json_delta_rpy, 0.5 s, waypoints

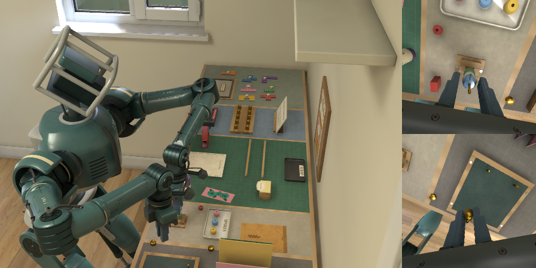R 385 -159 139, -1 0 -100, 79 -62 0, 15. L 345 39 65, 0 0 -100, 19 -98 0, 31. Base. Camera 853 -1018 1104, -31 78 -54, 93 36 -2

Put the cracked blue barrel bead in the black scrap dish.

{"right": {"grip": 0.07}, "left": {"position": {"x": 0.1, "y": 0.0, "z": 0.0}, "rotation": {"roll": -0.2, "pitch": 0.4, "yaw": 0.0}, "grip": 0.16}, "base": {"forward": -0.1, "left": 0.0, "turn_left": 0.0}}
